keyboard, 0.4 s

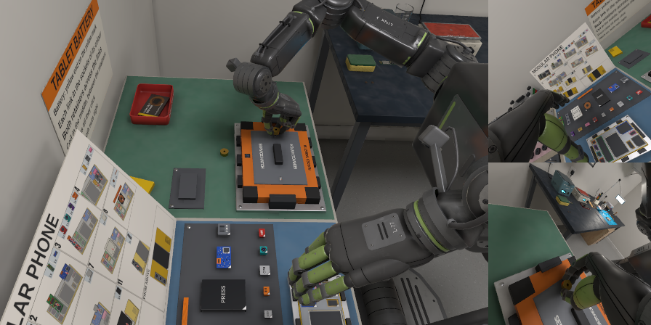R 126 662 750, 0 100 0, 83 0 55, 13, tips 15 32 124, 24 60 125, 6 61 125, -10 42 56, -22 42 51. L 158 462 244, 0 100 0, 100 0 3, 96, tips 15 12 123, 21 -106 124, 4 -106 125, -13 -107 122, -28 -104 102. Base. Camera 710, 5 73 69, 100 -7 0

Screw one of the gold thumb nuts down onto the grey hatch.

R> f5 x13
